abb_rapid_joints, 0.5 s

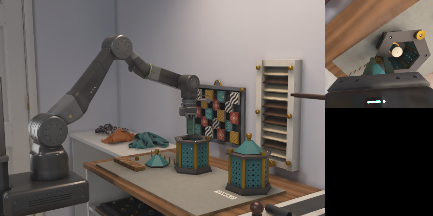R joints -3 52 56 0 72 30, 699 -27 990, 0 0 -100, -44 -90 0, 27. Torso joints 484. Base. Camera -364 -1486 1325, 53 84 -12, 85 -53 -1
MoveAbsJ [-3.5,51.5,56.2,-0.2,72.1,29.9], vmax, fine, tool0;
g_MoveTo 26.5;
Set_torso [484.0];
Set_base [0.0,0.0,0.0];

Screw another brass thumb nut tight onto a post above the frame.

MoveAbsJ [-3.5,51.6,56.0,-0.1,72.3,-35.2], vmax, fine, tool0;
Set_base [-0.1,0.0,0.0];
